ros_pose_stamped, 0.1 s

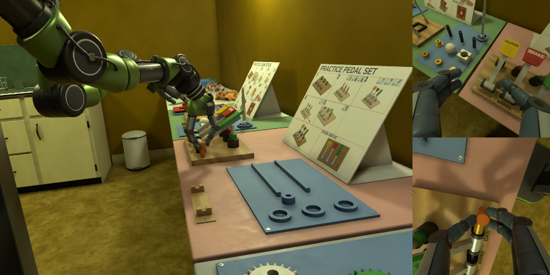R 431 312 60, -3 -7 -100, -89 -45 6, 13, tips 0 -14 143, 12 16 146, -12 16 146. L 343 548 169, 60 43 -67, 58 -81 0, 69, tips 0 44 146, 12 -42 146, -12 -43 147. Base. Camera 492 -644 325, -5 97 -25, 100 3 -8
right_pose: {position: {x: 0.4313, y: 0.3116, z: 0.0599}, orientation: {x: 0.851, y: -0.524, z: 0.007, w: 0.038}}
right_gripper: {position: 0.0130}
right_thumb: {thumb_x: 0.0000, thumb_y: -0.0145, thumb_z: 0.1433}
right_index: {index_x: 0.0115, index_y: 0.0157, index_z: 0.1461}
right_middle: {middle_x: -0.0115, middle_y: 0.0155, middle_z: 0.1457}
left_pose: {position: {x: 0.3425, y: 0.5484, z: 0.1687}, orientation: {x: -0.870, y: -0.281, z: -0.386, w: 0.124}}
left_gripper: {position: 0.0693}
left_thumb: {thumb_x: 0.0000, thumb_y: 0.0439, thumb_z: 0.1456}
left_index: {index_x: 0.0115, index_y: -0.0425, index_z: 0.1465}
left_middle: {middle_x: -0.0115, middle_y: -0.0425, middle_z: 0.1468}
base: {forward: 0.0000, left: 0.0000, turn_left: 0.000}

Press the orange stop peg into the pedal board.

right_pose: {position: {x: 0.4314, y: 0.3116, z: 0.0620}, orientation: {x: 0.851, y: -0.524, z: 0.007, w: 0.037}}
right_gripper: {position: 0.0000}
right_thumb: {thumb_x: 0.0000, thumb_y: -0.0025, thumb_z: 0.1383}
right_index: {index_x: 0.0115, index_y: 0.0047, index_z: 0.1422}
right_middle: {middle_x: -0.0115, middle_y: 0.0055, middle_z: 0.1417}
left_pose: {position: {x: 0.3422, y: 0.5481, z: 0.1689}, orientation: {x: -0.870, y: -0.281, z: -0.386, w: 0.125}}
left_gripper: {position: 0.0698}
left_thumb: {thumb_x: 0.0000, thumb_y: 0.0434, thumb_z: 0.1458}
left_index: {index_x: 0.0115, index_y: -0.0428, index_z: 0.1465}
left_middle: {middle_x: -0.0115, middle_y: -0.0429, middle_z: 0.1468}
base: {forward: 0.0000, left: -0.0001, turn_left: 0.000}
